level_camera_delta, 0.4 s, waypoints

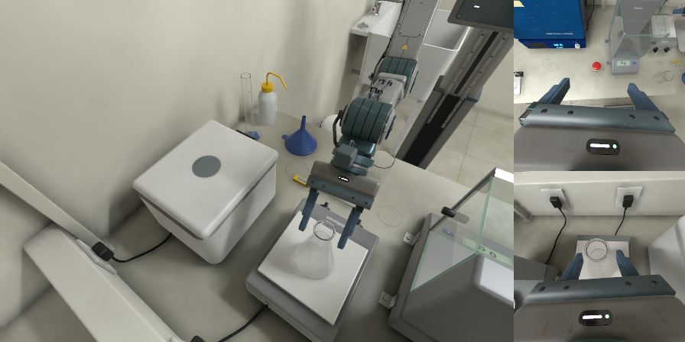R 100 432 202, -34 71 -62, -87 0 49, 62. L 794 171 262, -41 81 -41, -73 -2 69, 110. Camera 649, -4 78 63, 100 5 0

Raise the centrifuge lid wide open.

R525485604499506500486 L501499501500500500500
